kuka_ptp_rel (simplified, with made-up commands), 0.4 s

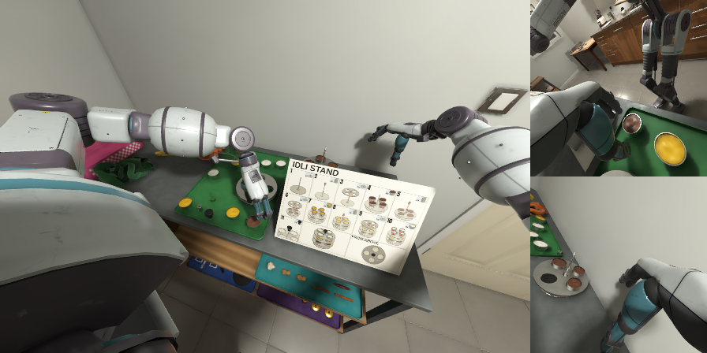R joints 95 11 -68 50 90 -50 -30, 959 103 194, 11 18 -98, 52 83 21, 119, tips 21 -14 152, 30 130 154, 6 130 154. L joints 86 85 -86 121 116 -65 -81, 432 351 91, 0 0 -100, 26 97 1, 66, tips 21 -15 153, 34 -101 155, 9 -101 154. Torso joints 505. Base. Head 42 43. Camera 160 55 629, 54 49 -69, 67 -74 0

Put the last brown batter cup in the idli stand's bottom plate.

R: PTP_REL {A1 0.00, A2 0.04, A3 0.00, A4 0.07, A5 -0.01, A6 0.01, A7 0.04}
L: PTP_REL {A1 -1.98, A2 0.24, A3 -0.77, A4 1.79, A5 -1.96, A6 2.03, A7 -0.50}
L: GRIP(66.2)
